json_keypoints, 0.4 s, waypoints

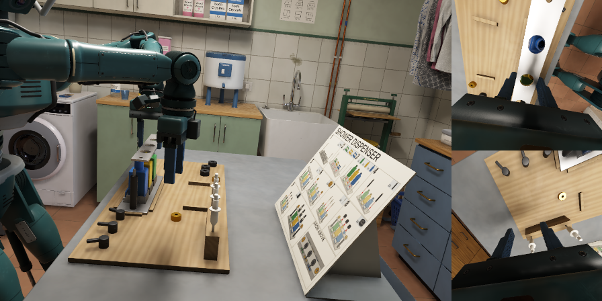R 524 -289 184, 0 0 -100, 14 99 0, 55. L 425 -4 163, 0 0 -100, -100 0 0, 41. Base. Camera 590 -981 426, 5 96 -26, 99 -2 10
{"right": {"points": [523.2, -289.1, 304.1, 518.3, -326.1, 184.1, 528.8, -252.2, 184.1]}, "left": {"points": [424.5, -4.2, 283.3, 394.1, -4.0, 163.2, 455.5, -3.9, 163.4]}, "base": [0.0, 0.0, 0.000]}

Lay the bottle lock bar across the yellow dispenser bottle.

{"right": {"points": [523.3, -289.2, 303.8, 518.4, -326.2, 183.8, 529.0, -252.3, 183.8]}, "left": {"points": [411.0, -5.2, 271.7, 384.7, -5.0, 151.8, 436.3, -4.9, 151.6]}, "base": [0.0, 0.1, 0.000]}
